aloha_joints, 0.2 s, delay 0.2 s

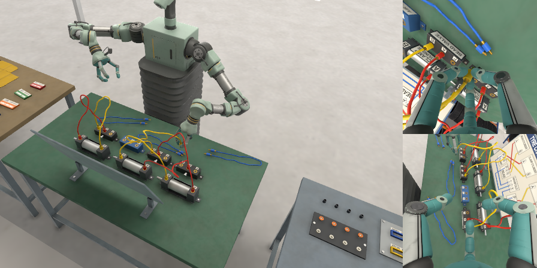R joints 81 68 -65 135 -99 63 -105, 410 -145 350, 32 70 -64, 91 -42 -1, 56, tips 0 -45 146, 28 16 135, -27 15 134. L joints 16 54 -17 125 88 -102 48, 440 309 105, 38 -21 -90, -83 35 -43, 9, tips 0 11 144, 11 -6 146, -12 -7 146. Torso joints 436. Base. Camera 1335 811 1234, -64 -28 -71, -45 89 6
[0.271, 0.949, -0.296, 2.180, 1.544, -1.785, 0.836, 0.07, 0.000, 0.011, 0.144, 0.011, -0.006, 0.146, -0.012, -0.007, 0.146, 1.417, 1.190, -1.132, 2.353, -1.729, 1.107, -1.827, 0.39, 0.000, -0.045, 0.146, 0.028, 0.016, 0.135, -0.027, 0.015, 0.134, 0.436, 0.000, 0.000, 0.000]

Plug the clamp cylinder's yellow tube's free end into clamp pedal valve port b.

[0.422, 0.853, -0.328, 1.889, 1.464, -1.810, 0.774, 0.15, 0.000, -0.007, 0.133, -0.024, 0.009, 0.118, 0.025, 0.006, 0.117, 1.417, 1.191, -1.132, 2.356, -1.728, 1.106, -1.827, 0.22, 0.000, -0.027, 0.132, 0.019, 0.010, 0.133, -0.019, 0.010, 0.133, 0.437, 0.000, 0.000, 0.000]
